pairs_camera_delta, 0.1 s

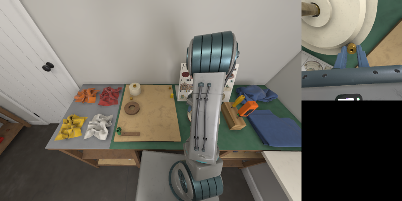R 276 57 766, 0 64 77, -77 49 -41, 21. Base. Camera 716, 0 -64 -77

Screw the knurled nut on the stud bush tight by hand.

position x=+0 y=+0 z=+0 rotation rx=+0.0 ry=+3.3 rz=+3.9 grip=-3 | base forward=+0 left=+0 turn_left=+0.0
